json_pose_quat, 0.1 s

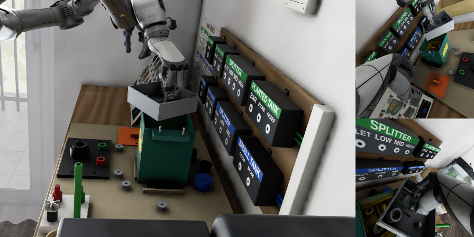R 660 -43 293, 0 1 -100, 56 -83 -1, 7, tips 16 38 134, 25 61 135, 7 61 135, -11 46 60. L 572 271 316, -7 5 -100, -82 57 9, 42, tips 14 -21 134, 26 -79 135, 7 -80 136, -11 -43 71. Base. Camera 516 -941 623, 18 90 -40, 98 -13 14
{"right": {"position": [0.660, -0.043, 0.293], "rotation": [0.003, -0.956, -0.294, 0.000], "gripper": 0.007, "thumb": [0.016, 0.038, 0.134], "index": [0.025, 0.061, 0.135], "middle": [0.007, 0.061, 0.135], "ring": [-0.011, 0.046, 0.060]}, "left": {"position": [0.572, 0.271, 0.316], "rotation": [0.020, 0.462, -0.886, -0.041], "gripper": 0.042, "thumb": [0.014, -0.021, 0.134], "index": [0.026, -0.079, 0.135], "middle": [0.007, -0.080, 0.136], "ring": [-0.011, -0.043, 0.071]}, "base": [0.000, 0.000, 0.000]}

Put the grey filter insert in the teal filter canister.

{"right": {"position": [0.675, -0.024, 0.288], "rotation": [-0.001, -0.989, -0.149, 0.002], "gripper": 0.000, "thumb": [0.017, 0.056, 0.127], "index": [0.024, 0.051, 0.132], "middle": [0.006, 0.053, 0.131], "ring": [-0.011, 0.046, 0.061]}, "left": {"position": [0.572, 0.270, 0.316], "rotation": [0.021, 0.462, -0.886, -0.040]}}
